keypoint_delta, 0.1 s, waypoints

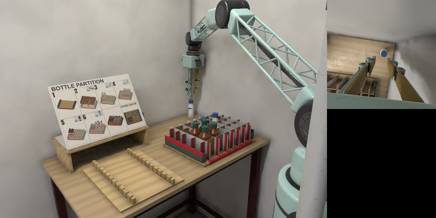R 177 425 1650, -3 100 2, 78 1 62, 48. Camera 620, -1 31 95, 100 4 0

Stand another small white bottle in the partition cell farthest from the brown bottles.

R495526519498501506498499506
